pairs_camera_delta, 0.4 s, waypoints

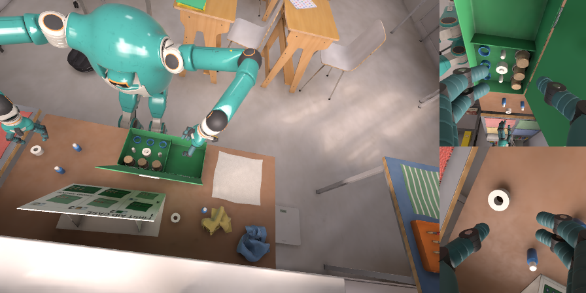R -803 -32 870, -28 45 85, 84 -32 45, 55, tips 0 -37 145, 12 35 146, -12 35 147. L -144 -5 850, -58 34 74, -3 90 -44, 56, tips 0 37 146, 12 -36 147, -12 -36 147. Base. Camera 1028, 18 -43 -89

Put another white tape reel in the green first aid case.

R: position x=-47 y=+23 z=+31 rotation rx=-0.1 ry=+0.1 rz=+0.8 grip=+1 thumb thumb_x=+0 thumb_y=+0 thumb_z=+0 index index_x=+0 index_y=+0 index_z=+0 middle middle_x=+0 middle_y=+1 middle_z=+0 | L: position x=+0 y=+0 z=+0 thumb thumb_x=+0 thumb_y=+0 thumb_z=+0 index index_x=+0 index_y=+0 index_z=+0 middle middle_x=+0 middle_y=+0 middle_z=+0 | base forward=+0 left=+0 turn_left=+0.0
